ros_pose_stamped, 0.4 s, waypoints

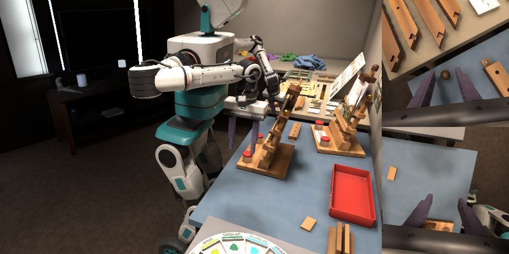R 341 -336 207, 0 0 -100, -100 1 0, 61. L 328 447 35, 16 44 -88, 94 -35 0, 48. Base. Camera 558 -1128 669, -41 80 -43, 89 45 -1
right_pose: {position: {x: 0.3413, y: -0.3363, z: 0.2069}, orientation: {x: 0.705, y: -0.709, z: 0.000, w: 0.001}}
right_gripper: {position: 0.0609}
left_pose: {position: {x: 0.3280, y: 0.4474, z: 0.0345}, orientation: {x: -0.797, y: -0.554, z: -0.199, w: 0.138}}
left_gripper: {position: 0.0484}
base: {forward: 0.0000, left: 0.0000, turn_left: 0.000}

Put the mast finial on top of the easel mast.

right_pose: {position: {x: 0.3413, y: -0.3362, z: 0.2067}, orientation: {x: 0.705, y: -0.709, z: -0.003, w: 0.000}}
left_pose: {position: {x: 0.3266, y: 0.4474, z: 0.0089}, orientation: {x: -0.797, y: -0.554, z: -0.198, w: 0.138}}
base: {forward: 0.0000, left: 0.0001, turn_left: 0.000}
